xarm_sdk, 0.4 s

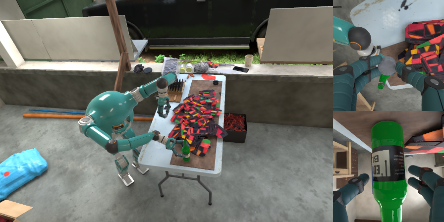R 697 181 92, 80 42 -43, -46 89 1, 67, tips 0 -42 145, 12 42 147, -12 42 147. L 499 198 306, 14 -16 -98, -16 97 -18, 20, tips 0 19 144, 12 -18 146, -12 -18 146. Base. Camera 1414 -443 1312, -61 44 -66, 66 75 -11
right.set_servo_cartesian([696.7, 180.9, 92.2, 179.3, 64.5, -153.3])
right.set_gripper_position(449)
right.move_thumb(0.0, -42.1, 145.3)
right.move_index(11.5, 41.6, 146.5)
right.move_middle(-11.5, 41.6, 146.6)
left.set_servo_cartesian([499.3, 197.7, 305.8, -169.7, 6.3, -169.3])
left.set_gripper_position(134)
left.move_thumb(0.0, 18.7, 144.3)
left.move_index(11.5, -18.3, 145.6)
left.move_middle(-11.5, -18.3, 145.7)
base.move(0.0, 0.0, 0.0)

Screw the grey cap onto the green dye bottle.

right.set_servo_cartesian([699.7, 182.0, 90.6, 179.0, 64.6, -153.5])
right.set_gripper_position(483)
right.move_thumb(0.0, -43.2, 145.4)
right.move_index(11.5, 43.0, 146.7)
right.move_middle(-11.5, 42.8, 146.8)
left.set_servo_cartesian([499.3, 197.6, 306.2, -169.6, 6.3, -169.3])
left.set_gripper_position(33)
left.move_thumb(0.0, -7.9, 131.3)
left.move_index(11.5, 4.1, 136.6)
left.move_middle(-11.5, 6.2, 134.8)
base.move(0.2, 0.0, 0.0)
